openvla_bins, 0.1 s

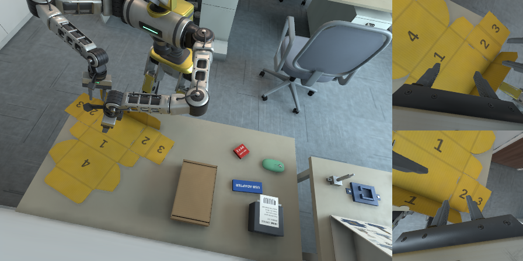R -452 -151 925, -34 63 70, -90 -2 -43, 41. L -389 -40 887, -49 32 81, 7 -91 40, 80. Base. Camera 916, 9 -47 -88

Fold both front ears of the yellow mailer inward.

126 125 130 123 142 147 94 135 127 129 133 119 108 185 128 128 128
